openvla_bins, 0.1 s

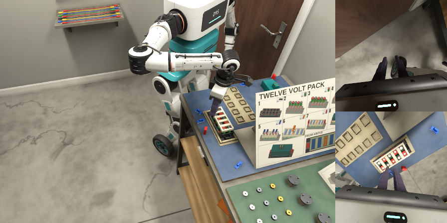R 196 -2 959, -5 65 76, -46 66 -60, 17. L 418 -121 1865, 0 67 74, -13 74 -67, 30. Base. Camera 1672, 0 -67 -74

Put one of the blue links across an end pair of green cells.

123 127 129 129 109 109 34 128 128 128 128 128 128 59 128 128 128
